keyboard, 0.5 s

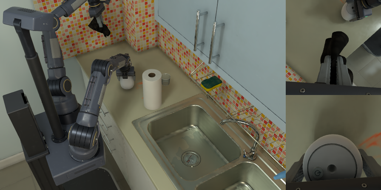R -157 1282 1535, 1 94 35, 100 0 -4, 88. L -292 949 1663, 16 99 -4, -36 2 -93, 9. Base. Camera 1339, -3 68 73, 100 4 0

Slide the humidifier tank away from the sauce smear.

R> r9 x8 L> x4
